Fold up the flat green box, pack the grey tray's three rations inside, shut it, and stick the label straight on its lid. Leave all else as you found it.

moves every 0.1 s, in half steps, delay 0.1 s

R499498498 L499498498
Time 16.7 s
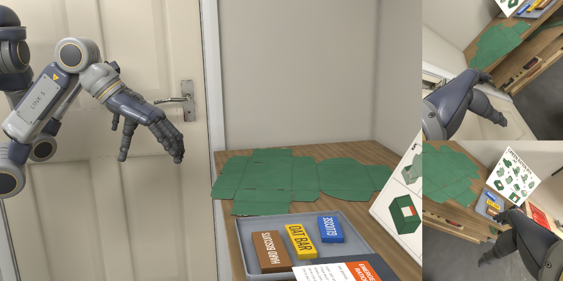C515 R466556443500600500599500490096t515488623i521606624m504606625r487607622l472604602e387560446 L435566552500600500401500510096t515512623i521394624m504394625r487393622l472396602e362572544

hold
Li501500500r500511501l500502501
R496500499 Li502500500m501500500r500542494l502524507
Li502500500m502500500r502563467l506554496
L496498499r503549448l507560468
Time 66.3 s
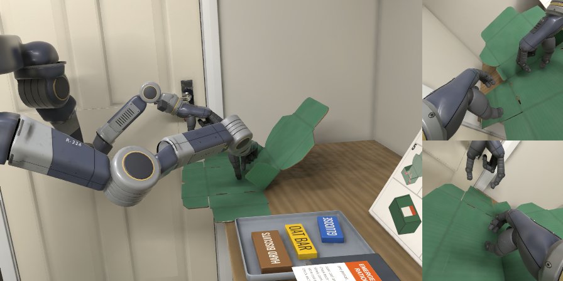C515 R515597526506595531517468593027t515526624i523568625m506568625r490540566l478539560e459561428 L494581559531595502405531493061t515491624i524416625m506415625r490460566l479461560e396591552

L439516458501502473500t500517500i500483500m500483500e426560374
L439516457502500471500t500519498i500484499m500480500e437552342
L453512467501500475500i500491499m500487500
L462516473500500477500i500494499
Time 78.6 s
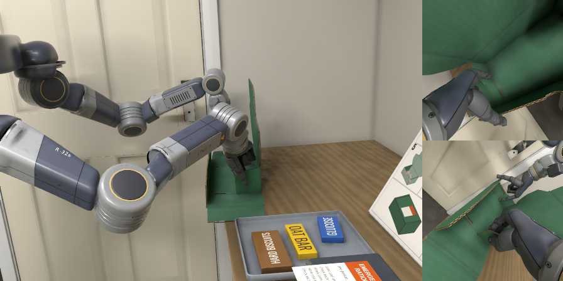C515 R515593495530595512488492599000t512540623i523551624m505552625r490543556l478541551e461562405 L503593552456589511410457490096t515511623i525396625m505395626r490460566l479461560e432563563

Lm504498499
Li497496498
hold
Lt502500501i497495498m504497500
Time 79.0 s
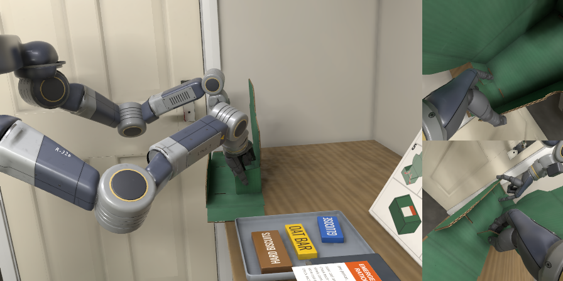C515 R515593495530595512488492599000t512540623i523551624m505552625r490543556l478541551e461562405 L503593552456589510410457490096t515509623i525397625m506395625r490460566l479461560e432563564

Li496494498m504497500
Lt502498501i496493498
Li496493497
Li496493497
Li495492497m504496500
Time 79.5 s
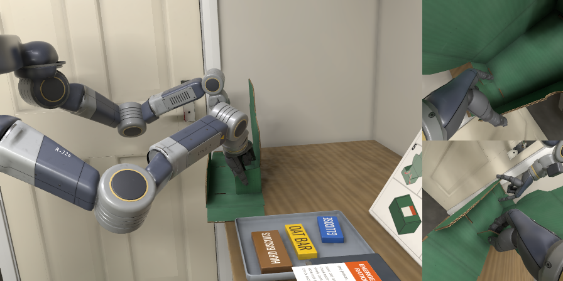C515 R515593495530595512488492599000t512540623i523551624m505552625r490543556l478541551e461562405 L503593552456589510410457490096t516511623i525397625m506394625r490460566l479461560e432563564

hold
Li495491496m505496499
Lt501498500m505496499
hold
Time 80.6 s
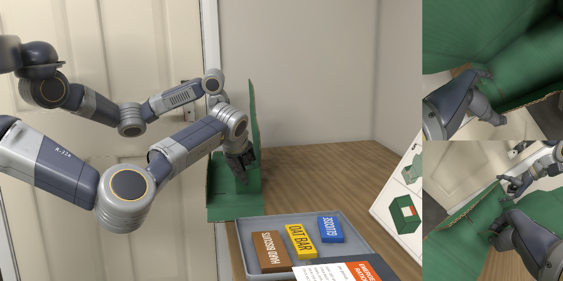C515 R515593495530595512488492599000t512540623i523551624m505552625r490543556l478541551e461562405 L503593552456589510410457490096t516509623i524395624m506394625r490460566l479461560e432563564

Li493495498
Li493497500m505496500
Li493499500
Li493499499
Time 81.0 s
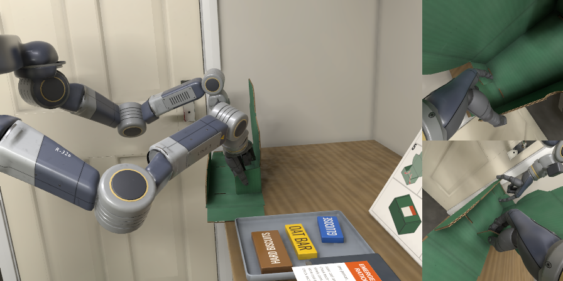C515 R515593495530595512488492599000t512540623i523551624m505552625r490543556l478541551e461562405 L503593552456589510410457490096t515509622i524396624m506394625r490460566l479461560e432563564

hold
Li493500499m506495499
Li493501500
Li492502501m506494499
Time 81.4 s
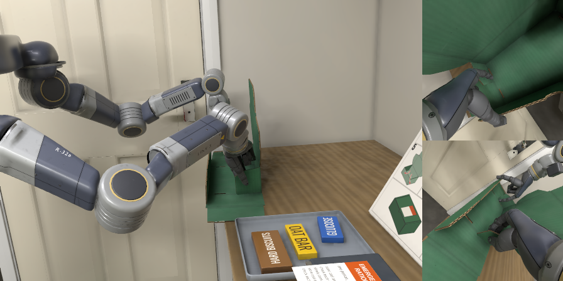C515 R515593495530595512488492599000t512540623i523551624m505552625r490543556l478541551e461562405 L503593552457590510410458490096t515509622i524396624m506395625r490460566l479461560e432563564

Li492504501
Lt501499501i492505501
Li492505501
Li492506501m506493499
Li492507501
hold
Lm506493498
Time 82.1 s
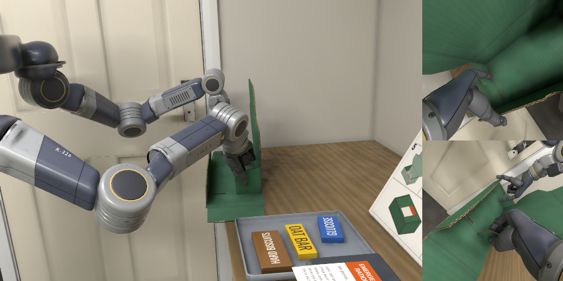C515 R515593495530595512488492599000t512540623i523551624m505552625r490543556l478541551e461562405 L503593552457590510410458490096t515511623i524397625m506395626r490460566l479461560e432563564

Li492508501m506492498
hold
Li492510502
Li492511502
Li492512502m506491498
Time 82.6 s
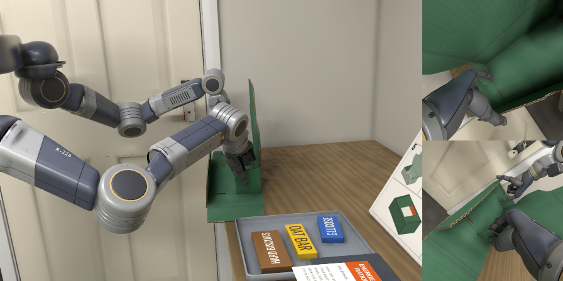C515 R515593495530595512488492599000t512540623i523551624m505552625r490543556l478541551e461562405 L503593552457590510410458490096t515510623i524397625m506395625r490460566l479461560e432563564

Li492511502
hold
hold
Lm507490498
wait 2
R499520498t504520492i498492497m500490495
R499518498t500502500i500499500m500499500 Lm507489497
R498514499t500499500i500501500m500501500
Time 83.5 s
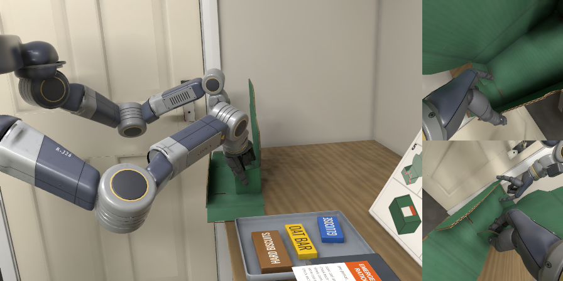C515 R515593495530595511488492599000t512540623i522552624m505552625r490543556l478541551e461562405 L503593552457590510410457490096t515509623i524398625m506395626r490460566l479461560e432563564

R500508500t501498500i500502500m500502500
R502498501t501497499i500504499m500503499 Lt501499500
R501492498t502495500i500506500m500507500r500499502l500500502 Lm506488497
R501490498t502495501i501506501m500507500r500498504l500499503
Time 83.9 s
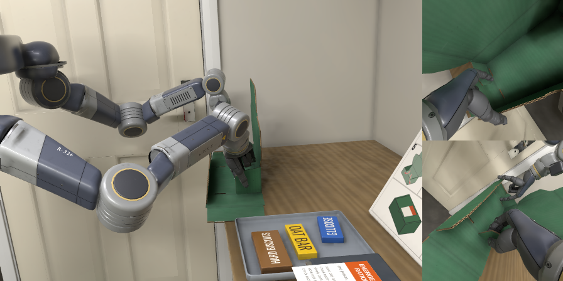C515 R515594495528595510488493599004t512536623i523555624m505555625r490543556l478541551e461562405 L503593553456589509410457490096t517509623i522401626m508395625r490460566l479461560e432563564

R501488498t502497501r500499503 Lt500499500m505487498
R500470500t502499501i501502501m501502500r500499506l501498505 Li494507501m504487498
R500452500500502500500l500500503
R500448500504508499500i500501500r500499504l500500503 Lt499500500
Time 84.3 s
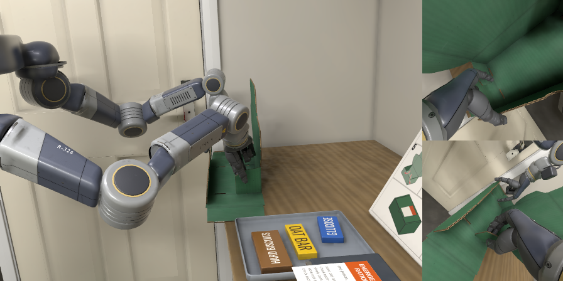C515 R515588495528595510488493599014t514532624i524560625m506562625r490541562l478539556e462561405 L503593553456589509410457489095t516508623i522403627m508395625r490460566l479461560e432563564

R498458499509514498500r500500502 Lm504486498
R498470499513522497500r500500502l501499502e496506478 Li495504500m503486498
R495482503517528498500l501500501e490516475 Li495503500
R495486503519530499500l501500501
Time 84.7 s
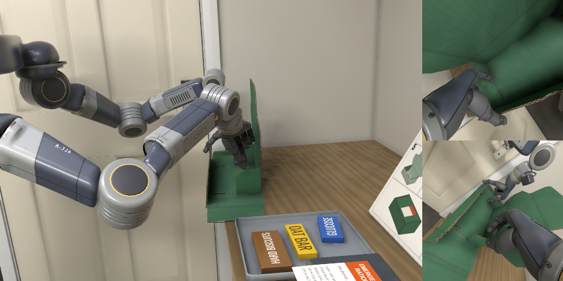C515 R514579496531594514501485599014t515532625i524561625m506562625r490540565l478539559e462559402 L503593553456589510410457489095t516509623i522404627m507395625r490460566l479461560e432563564

R493486502519530497500 Lt500499500m503485497
R495486503519532497500 Li495502500
R495486503519532497500
R495486503519532497500 Lm502485497
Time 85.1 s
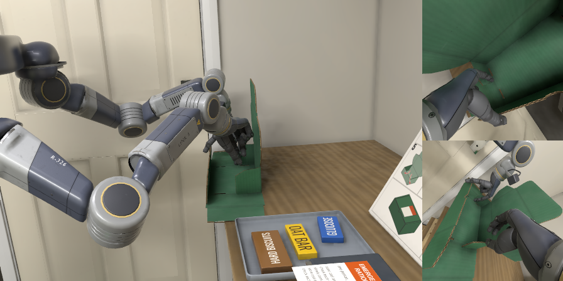C515 R513576497538590520526469591014t515532625i524561625m506562625r490540566l479539559e458567398 L503593552456589510410457489095t516509623i522403626m507395625r490460566l479461560e432563564

R495486503519532497500 Li496502500
R495486505519532497500
R495486505518532496500 Lm502484497
R495488503517532498500
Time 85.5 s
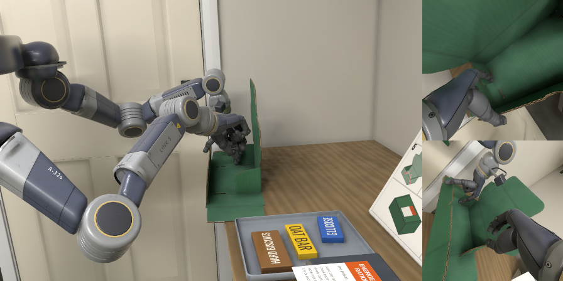C515 R512572497544587523544457579014t515532625i524561625m506562625r490540566l479539559e454573399 L503593552456589510410457490095t515509623i523403626m507394625r490460566l479461560e432563564

R495488503519532499500
R496486505519532497500 Lt501500500
R497486503518532496500
R495486503518532496500
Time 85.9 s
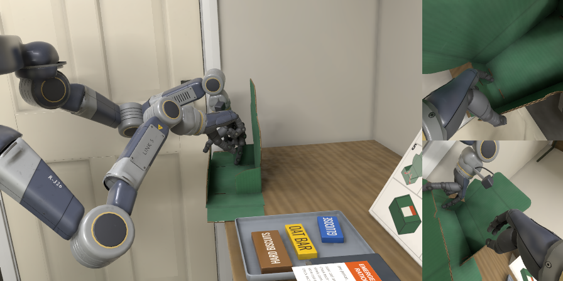C515 R511569498551583524560446559014t515532625i524561625m506562625r490540566l479539559e449580405 L503593552456589510410457490095t515509623i523403626m506394625r490460566l479461560e432563564

R495488503518530496500 Lt501499500m502483497
R497492503511518497500
Lt502499500
L495522496
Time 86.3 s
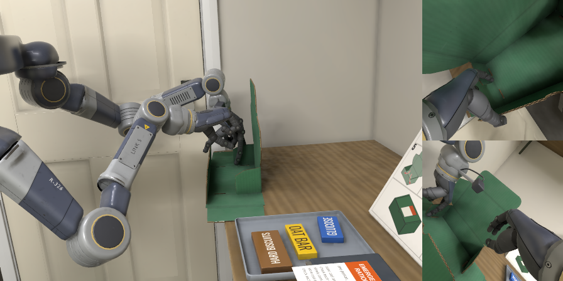C515 R510566499556579523568440542014t515532625i524561625m506562625r490540566l479539559e445583411 L503593552456589510410457490095t516509622i523403626m506394625r490460566l479461560e432563564

Li496503500
R502502499500500500500
hold
Li496503501
R501498502504508501500
R501492504511520499500
R508484508513524497500
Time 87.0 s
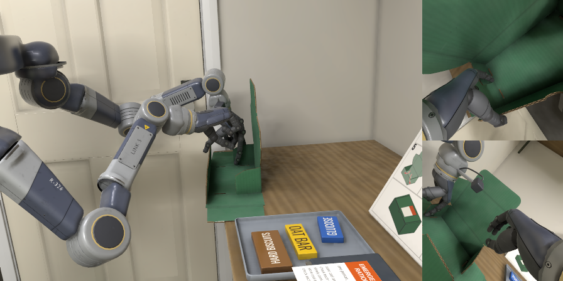C515 R511566499557579522570439538014t515532625i524561625m506562625r490540566l479539559e445583414 L503593552456589510410457490094t517509622i523404627m506394625r490460566l479461560e432563564

R519478507511520499500 Li497502500
R532474505506512500500 Li497501500
R541474503e525472509 Li497500500m502482497
R541482501e522474502
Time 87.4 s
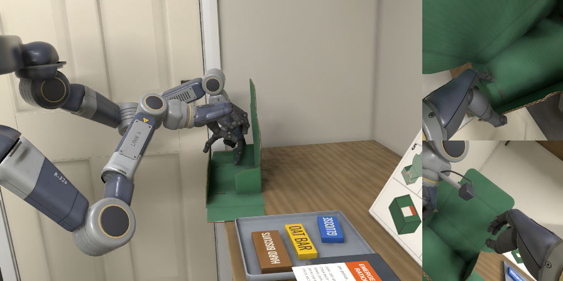C515 R514562500561577520573436525014t515532625i524561625m506562625r490540566l479539559e447581418 L503593552456589510410457490095t517509622i523404627m506394625r490460566l479461560e432563564

R540494498e515484498 Li496499499
R538500498
R538502498 Li496498499
R530502498 Li496500500
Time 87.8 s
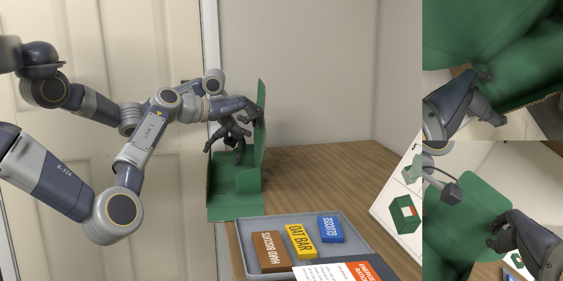C515 R523559500561577520573436524014t515532625i524561625m506561625r490540566l479539559e451576419 L503593552456589510410457490095t517509622i523404626m506394626r490460566l479461560e432563563

R515502498
R492500500 Lm502481496
R461498500m500503501 Li496499500
R435504495
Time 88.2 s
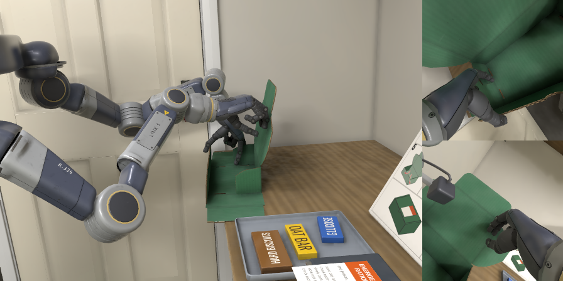C515 R526559500561577520573436524013t515532625i524561625m506560625r490540566l479539559e451576419 L503593552456589510410457490094t517509622i523404627m506395626r490460566l479461560e432563563

R419514484m500502501 Li496497499m502481495
R411526476500502506500e462540481 Li496496498
R410536471503504513500m500499500e459538483
R413544468502506515500e452540485 Li496496498
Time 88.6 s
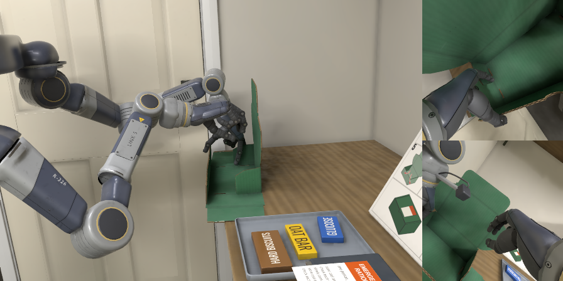C515 R509562497560577520574437524015t515532625i524561625m506563626r490540566l479539559e444583416 L503593552456589510410457490095t517509622i523403626m506394625r490460566l479461560e432563563

R414546466502506517500e447540488 Li496497499m502481496
R414548466503508519500e445536489
R414550466502508521500e443534489 Li495498500
R425556469501506519500 Li495499500
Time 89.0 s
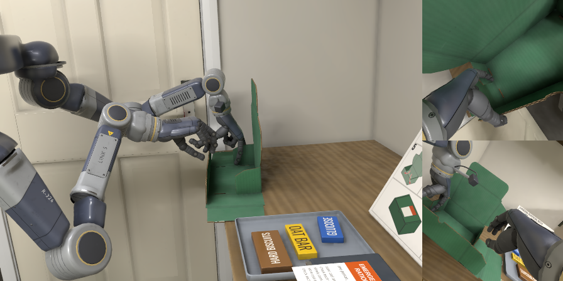C515 R490571489551584520582446519014t515532625i524561625m506562626r490540566l479539559e433592413 L503593552456589510410457490096t517509622i523403626m506393625r490460566l479461560e432563563

R446566477502504515500 Li495500500
R475578485502504509500
R504592493
R515578498499500502500 Lm503482496
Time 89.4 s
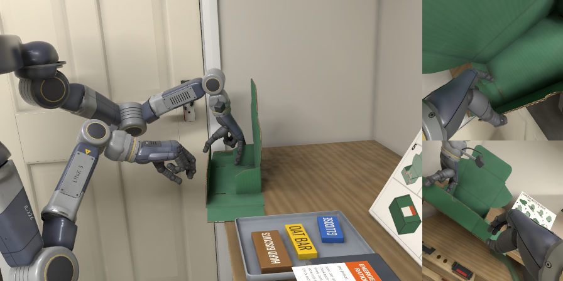C515 R477586484543588519588454514014t515532625i524561625m506562626r490540566l479539559e417599408 L503593552456589510410457490096t517509622i523403626m506393625r490460566l479461560e432563563

R508538500
hold
R502502501
hold
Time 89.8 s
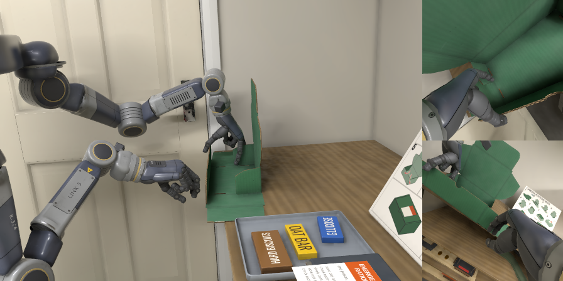C515 R479596484542588519588455515014t515532625i524561625m506562626r490540566l479539559e408601406 L503593552456589510410457490096t517509622i523403626m506393625r490460566l479461560e432563563

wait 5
Li495500500
hold
Li495501500
Li495500499
hold
Li495501500m502482497
Li495502501
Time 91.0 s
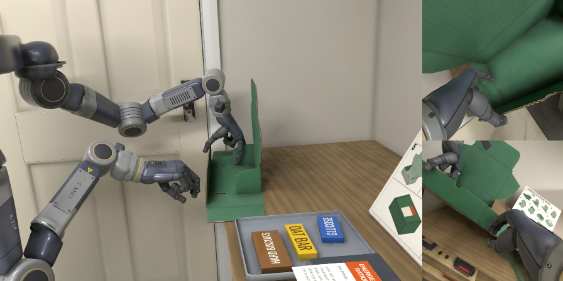C515 R479596484542589519588455515014t515532625i524561625m506562626r490540566l479539559e408601406 L503593552456589510410457490096t517509622i523403626m506393625r490460566l479461560e432563563

hold
Li495500499
Li495498499m503482496
Li495497499
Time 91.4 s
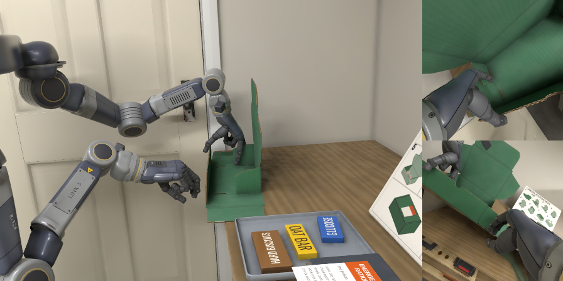C515 R479596483542589519588455515014t515532625i524561625m506562626r490540566l479539559e408601406 L503593552456589510410457490095t517509622i523404627m506394626r490460566l479461560e432563563

hold
hold
Li495497499m503482496
hold
Li495496498
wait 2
Li495496499
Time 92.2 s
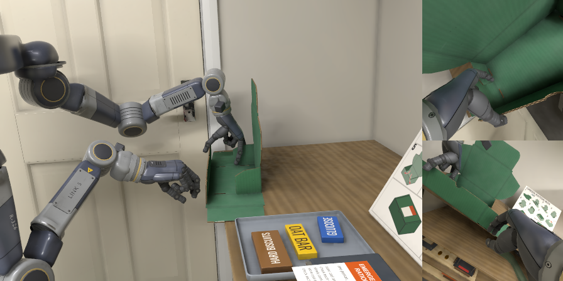C515 R479596483542589519588455515014t515532625i524561625m506562626r490540566l479539559e408601406 L503593552456589510410457490095t517509622i523403626m506394625r490460566l479461560e432563563

Lm503482495
R504500499 Li495497499
R523498498499500502500
R544498498499498504500 Li495498499m503482496
R556498499502492509500
